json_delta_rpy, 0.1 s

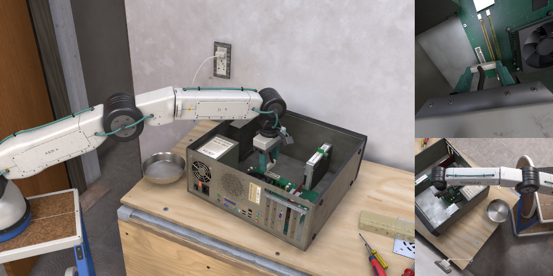R 131 -878 945, 0 -8 -100, -47 88 -7, 51. Camera -808 -350 1725, 80 -27 -54, -31 -95 0

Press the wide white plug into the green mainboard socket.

{"arm": {"position": {"x": -2.2, "y": 0.0, "z": 0.2}, "rotation": {"roll": -0.2, "pitch": 0.5, "yaw": 8.4}, "grip": 0.38}}
